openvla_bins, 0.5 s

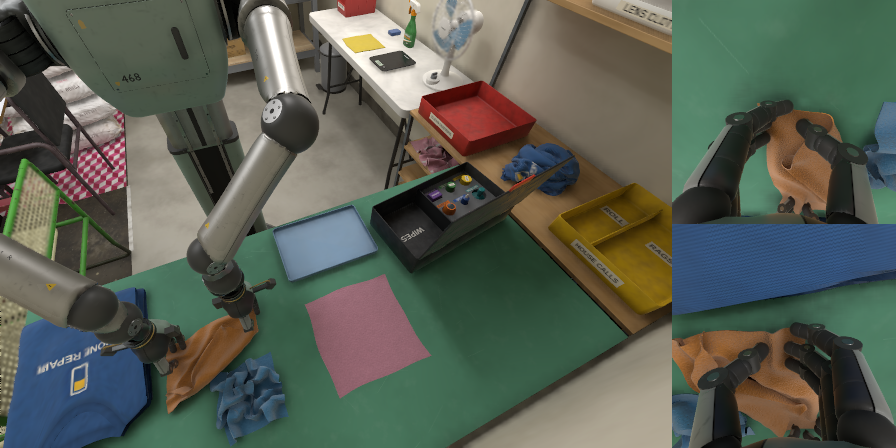R -409 321 759, 0 58 81, -35 -76 54, 16, tips 0 -27 144, 23 16 146, 0 7 145, -23 7 145. L -237 242 817, 0 58 81, 34 76 -55, 27, tips 0 23 143, 23 1 145, 0 -22 146, -23 -23 146. Base. Camera 820, 0 -59 -81

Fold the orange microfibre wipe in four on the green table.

128 129 129 128 128 128 0 128 131 128 128 124 128 128 125 128 128 124 128 128 128 128 128 128 128 0 128 125 128 128 131 128 128 133 128 128 132 128 128 128 128
